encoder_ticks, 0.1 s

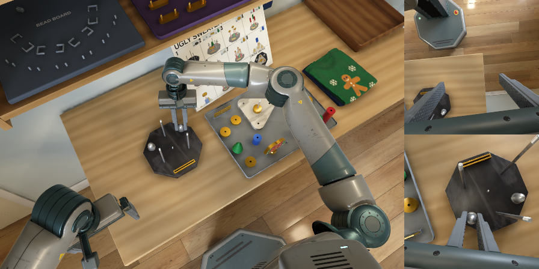R joints 97 16 -96 68 -68 91 -97, 670 -46 61, -23 13 -97, 52 86 0, 22. L joints 152 54 -115 119 -48 98 -120, 405 298 312, 0 0 -100, 0 100 0, 128. Torso joints 557. Base. Camera 204 151 1054, 36 -22 -91, -55 -84 -1
3148,2227,956,2817,1279,3080,939,22,3772,2667,735,3405,1499,3159,681,128,557,0,0,2048

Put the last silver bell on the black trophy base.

3142,2228,954,2821,1275,3073,941,0,3772,2667,735,3405,1499,3159,681,128,557,0,0,2048
